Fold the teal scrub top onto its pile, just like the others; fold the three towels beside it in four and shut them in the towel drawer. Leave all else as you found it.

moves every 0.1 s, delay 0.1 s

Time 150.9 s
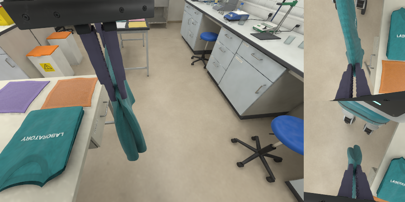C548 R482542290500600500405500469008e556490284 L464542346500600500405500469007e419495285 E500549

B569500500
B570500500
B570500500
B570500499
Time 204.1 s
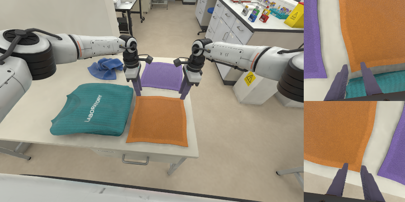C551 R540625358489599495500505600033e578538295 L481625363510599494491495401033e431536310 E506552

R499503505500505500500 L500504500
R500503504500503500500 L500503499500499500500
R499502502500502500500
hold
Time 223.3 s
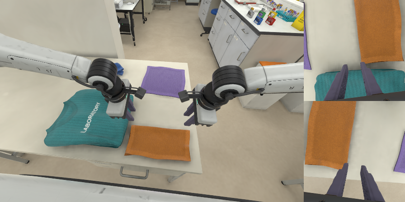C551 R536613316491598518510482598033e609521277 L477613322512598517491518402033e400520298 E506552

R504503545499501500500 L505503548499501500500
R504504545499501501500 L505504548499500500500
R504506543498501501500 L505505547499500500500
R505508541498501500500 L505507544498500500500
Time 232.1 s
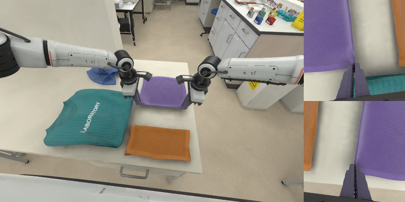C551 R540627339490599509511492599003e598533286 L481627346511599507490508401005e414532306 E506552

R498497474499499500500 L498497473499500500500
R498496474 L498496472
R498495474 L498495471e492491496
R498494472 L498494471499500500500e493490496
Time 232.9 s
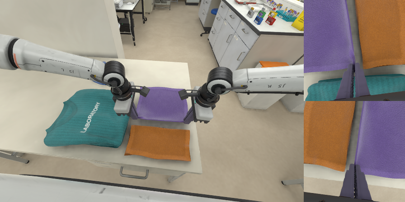C551 R538622314490599507509494599003e608526279 L478622320511599505490506401005e404524301 E506552

R498492475499500500500 L498492475498500501500
R498492477498500500500 L498492477
R498493480 L498492479
R498493482 L498493481
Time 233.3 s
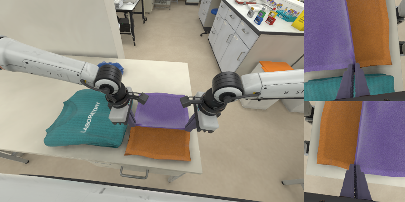C551 R537619305490599505510496599003e610525277 L477619311511599504490505401005e402523300 E506552

R498494484499500500500 L498494484499500500500e496493497
R499495487 L498495488
R499496491 L499497491
R499498495 L500498494499501500500
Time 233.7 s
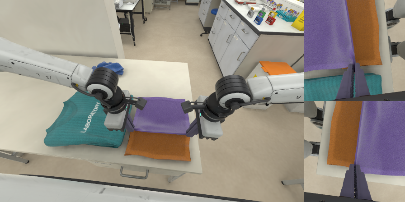C551 R537617298490599505510496599003e611524275 L477617304511599503491504401005e400521299 E506552

hold
R500500500
hold
hold
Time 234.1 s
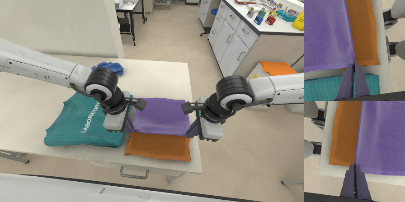C551 R536616297490599504510497599003e611523275 L477616303511599503490504401005e400520299 E506552

R500500501499500500500 L500500501499500500500
R500500503498500500500 L500500503497500501500
R501500505496500500500 L500500505496499501500
R501499508494500500500 L501499507495500501500
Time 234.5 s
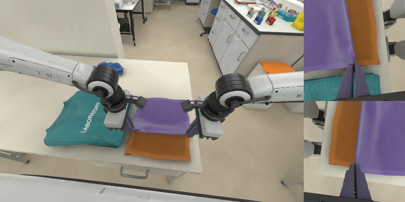C551 R537616299490599501510500600003e611524276 L477616305510599499490500400005e401521299 E506552

R501499510492500501500 L501499510493500501500
R501499511492500501500 L501499511492500500500
R501499513491500501500 L501499512491500500500
R502499514491500500500 L501498514490500501500
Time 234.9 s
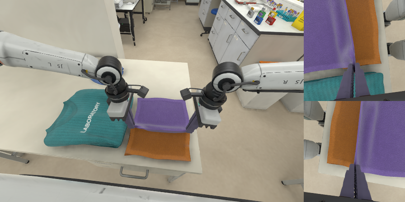C551 R537616303488599491510510599003e609525277 L477616308509599489490490401005e402522300 E506552

R502498516491500501500 L501498515490500501500
R502498516491500501500 L501499515491500501500
R502498516491500501500e486503511 L502499514492500501500
R501498516492500500500 L502498515492500501500
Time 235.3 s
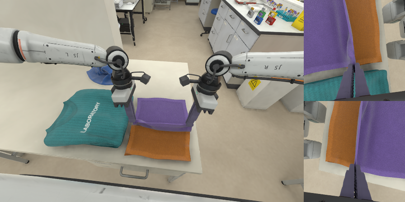C551 R538615310487596477510525596003e605527282 L478615315508596474490475404005e407525303 E506552

R501498516493500500500 L502498515493500501500
R501499516494500501500 L502498515494500501500
R502499516495500501500 L501499515495500501500
R502500516495500500500 L501500516496500500500
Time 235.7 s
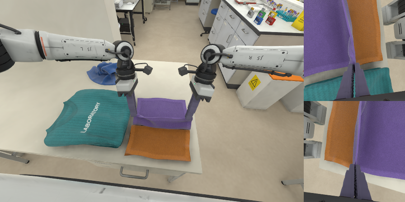C551 R538614317486593467509535593003e598530286 L479614321507593464491465407005e413529306 E506552

R502501517496500500500 L501501516497500500500
R502502518498500500500 L501502516497500500500
R502503518499500500500 L502503517
R502504519 L502504517
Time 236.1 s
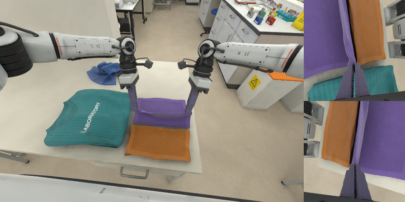C551 R539615325485591461509540591003e589534291 L479615329507591459491460409005e422533308 E506552

R502507519 L501506518
R502508519 L501508518501500501500
R502509520502500499500 L502510518502500501500
R502510519503500499500 L502510518503500500500
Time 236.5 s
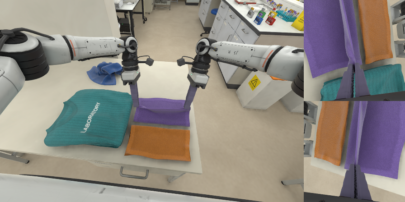C551 R540618333485591461509540591003e584537293 L480618336506591460491460409005e427536309 E506552

R502511519504500499500 L501511517503500500500
R502511518504500500500 L501511517504500500500
R502511517503500500500 L502511516504500500500
R502510515503500499500 L501510514504500499500
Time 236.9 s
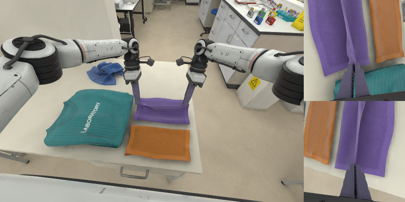C551 R541622341486593466509535593003e577540295 L481623344507593464491464407005e433539310 E506552

R501509512503500499500 L501508512503500499500
R501507511503500500500 L501507510503500500500
R501505508502500500500 L501505507
R500503504502500499500 L500503505502500500500
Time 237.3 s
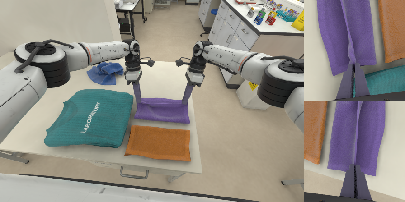C551 R541626346486594469509532594003e571544296 L481626348507594468490468406005e437542310 E506552

R500502502
hold
L500500500
hold
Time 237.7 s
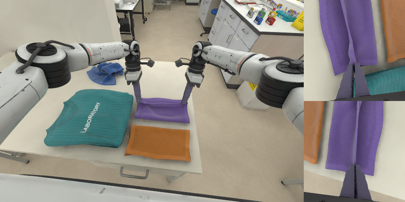C551 R541627347487595471510530595003e570544296 L481626349507595469490470405005e437542310 E506552

hold
R500501502 L500501502
R501502504501500500500 L500503504
R501505506502500500500 L501505506502500500500
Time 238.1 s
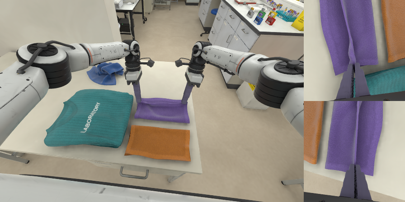C551 R541627347487595471510530595003e569545296 L481627350507595469490470405005e437542310 E506552

R501507509503500500500 L501507508503500500500
R501508510503500500500 L501508509503500500500
R501509511503500499500 L501509510503500500500
R501509511503500499500 L501508510504500500500
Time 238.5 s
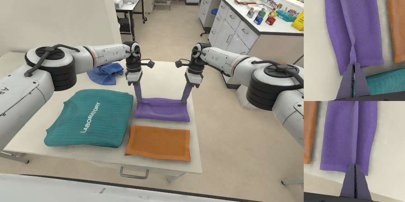C551 R542630351487596475510527596003e566547296 L482630353508596472490473404005e440544309 E506552

R501507510503500499500 L501507509
R501505507503500500500 L500506507502500500500
R501503504 L500505505502500500500
R501502502501500500500 L500502503
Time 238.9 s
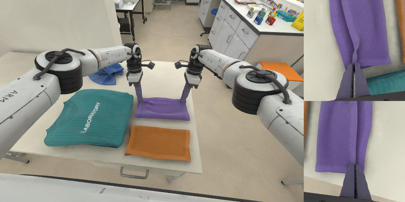C551 R542633354487597478510523597003e558550296 L482633357508597476490477403005e443547309 E506552

hold
hold
hold
R500500501500500500517 L500500500500500500515
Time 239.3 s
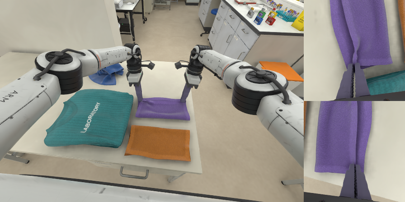C551 R542633355487597479510523597003e558550296 L482633357508597477490478403005e443547309 E506552

hold
R500501500
hold
hold
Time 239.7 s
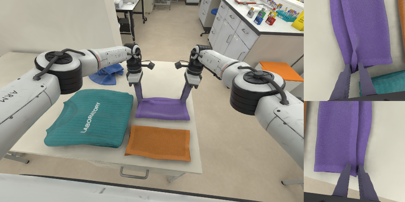C551 R542633355487597479510523597020e557551296 L482633357508597477490478403020e443547309 E506552

hold
hold
hold
R500500501501500500500 L500500501
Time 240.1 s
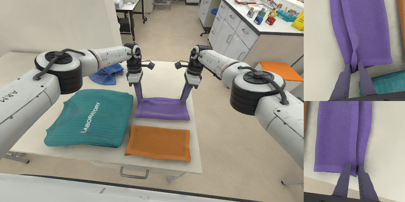C551 R542633355487597479510523597020e557551296 L482633357508597477490478403020e443547309 E506552

R500500504 L500500503501500500500
R501500507502500499500 L501501506503500500500
R500501508504500499500e499501501 L501501509504500499500
R501501511505500499500e512496501 L500500511505500499500
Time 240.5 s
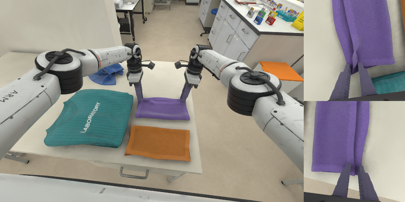C551 R542633357488598481510520598020e556551296 L482633359508598480490480402020e444547309 E506552

R502501513506500500500e515494502 L502500512506500499500
R502501512506500499500e515494501 L501501512506500500500
R500500511506500500500e516493500 L501501512506500500500
R500500509506500500500 L501500509506500499500
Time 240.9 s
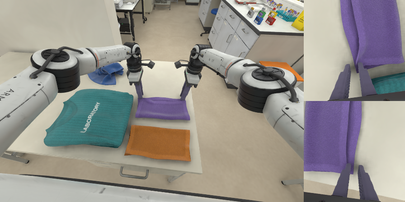C551 R543633362489599490510511599020e561549296 L483633364509599488490489401020e442546309 E506552

R502500507505500500500 L501500507505500499500
R500497504504500500500 L500498504503500499500
R500494501 L500494501503500500500
R500488498502500500500 L500488499e489484500
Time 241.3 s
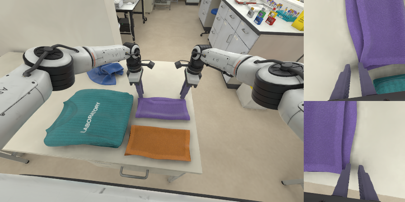C551 R543633364489599497510505599020e568546296 L483633367510599494490495401020e439544309 E506552

R499482496502500500500 L500482497502500500500
R500478495502500500500 L499477496502499500500
R499475495502500500500 L500476496
R500476495 L500477497501500499500
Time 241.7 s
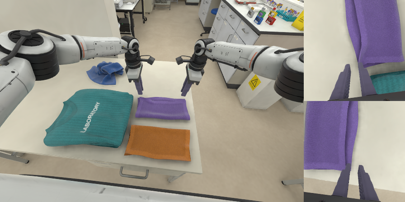C551 R543624363489599500510501599020e576538296 L483624365510600498491499400020e433536310 E506552

R500480496501500500500 L500480497
R499487497 L499486498
R499494499 L500494499500500500500
hold
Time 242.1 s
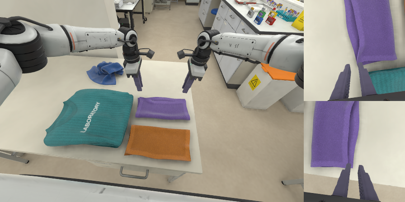C551 R543617361490599502510500600020e581532294 L483617364511599499490500400020e429531309 E506552

hold
hold
R502499497500500500506 L501500499500502500540
R505498494 L502500498500503500540
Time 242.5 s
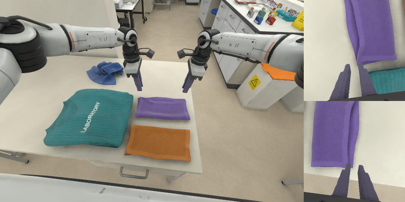C551 R543617361489599501510500600020e581532294 L483617364511599499490500400020e429530309 E506552

R510497490501500499500 L503500496501505501540
R512495485 L505500495501508501535
R516493480501500499500 L506500494501510501500
R519493476501500499500 L507501493501512500500
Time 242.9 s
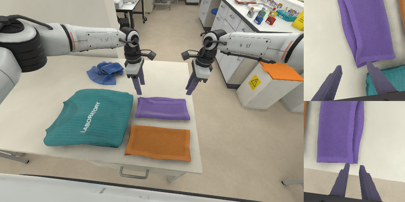C551 R547615356491600502510498600026e588529291 L484617363510600499480501402065e429530309 E506552

R520493474502500499500 L508501492501514500500
R520492472 L509501491501515501500
R521491470501500499500 L510501490501516501500
R521491469501500498500e527486476 L511501490502517501500
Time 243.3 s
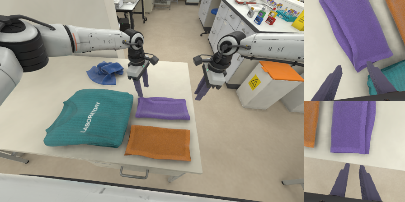C551 R556611344492600505510495599026e602523283 L488617359508600499460502408065e430530309 E506552

R518491469501500498500e524487476 L511501490502518501500
R516492470501500499500e522491476 L511501490501518501500
R514494472501500499500 L511502490501517501500
R511494474501500499500 L511502490501517501500
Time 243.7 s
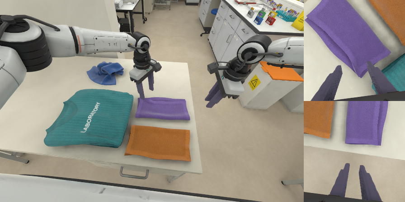C551 R564608331494599508510492599026e613518272 L493618355507600499437503422065e432530310 E506552

R506494476501500498500 L511502491501516501500
R503495478 L511502492501516500500
R501496478500500499500 L511502493501515500500
R500496477500500499500 L510502493501514501500
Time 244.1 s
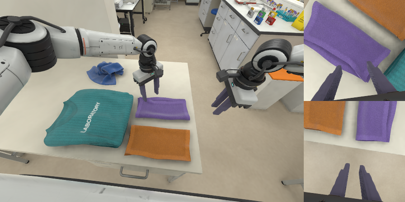C551 R566606320496599510510490599026e620517263 L498619351506600499420504441065e435530310 E506552

R500496476500500498500 L511503492501515501500
R500496476501500498500 L512504493501517501500
R499496476e507496486 L513505493501518501500
R500496476500500499500 L513505493500518501500
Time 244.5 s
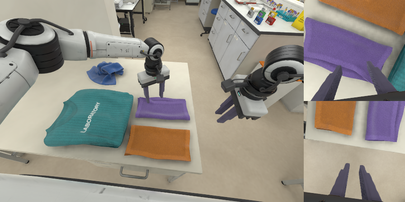C551 R566604308498599512510488599026e624516256 L503620347504600500406503465065e440531310 E506552

R500497477501500499500 L513506493500519501500
R499497478501500499500 L514507493501519501500
R499497480500500499500 L513507494501517502500
R499497483500500499500 L511508495501515501500
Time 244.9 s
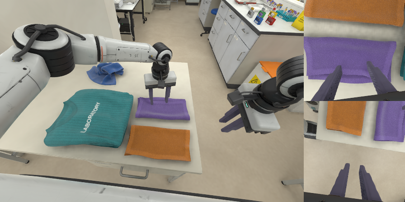C551 R566602300500599513509487599026e627517251 L509623345502600500401502489065e444533310 E506552

R500498486500500499500 L509508495500513501500
R500499489 L507507496500510501500
R499499493 L505507498500507501500
R500500496 L503508499500504500500
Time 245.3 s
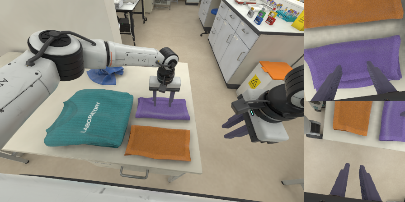C551 R566601294501599514509486599026e628517248 L512627343500600500400500509065e450536309 E506552

R500500498 L501509500
L500510500
L500511500
L500511500
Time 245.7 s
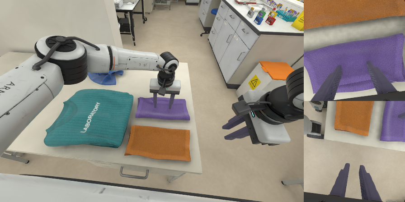C551 R566601293501599514509486599026e629517247 L513630343500600500400500510065e450538309 E506552

L500510500
L500509500
L500507500
L500505500
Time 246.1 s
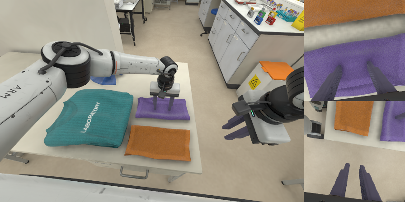C551 R566601293501599514509486599026e629517247 L513634343500600500400500510065e451541309 E506552

hold
hold
L500503500500500500490
L500503500500500500490
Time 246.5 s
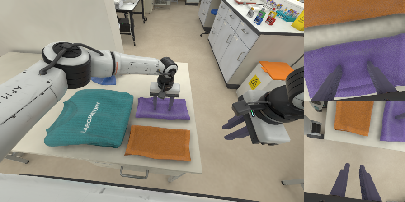C551 R566601293501599514509486599026e629517247 L513635343500600500400500510065e451541309 E506552

L500503500500500500490
hold
hold
L499504499500500500493
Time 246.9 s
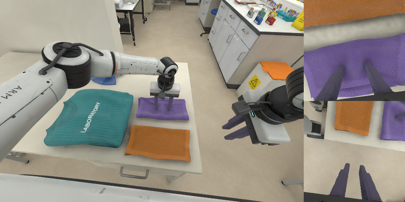C551 R566601293501599514509486599026e629517247 L513635343500600500400500510055e451541309 E506552

hold
hold
hold
hold
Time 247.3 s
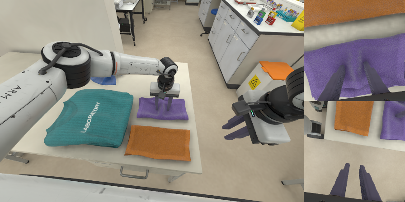C551 R566601293501599514509486599026e629517247 L513635343500600500400500510049e451541309 E506552

L499503500500500500490
L499503500500500500490
L499503500499500500494
hold
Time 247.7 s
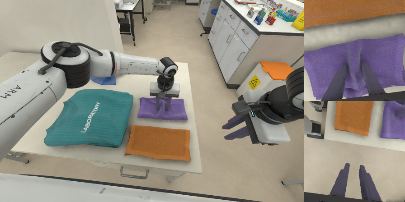C551 R566601293501599514509486599026e629517247 L513635343500600500400500510034e451541309 E506552

hold
hold
hold
hold
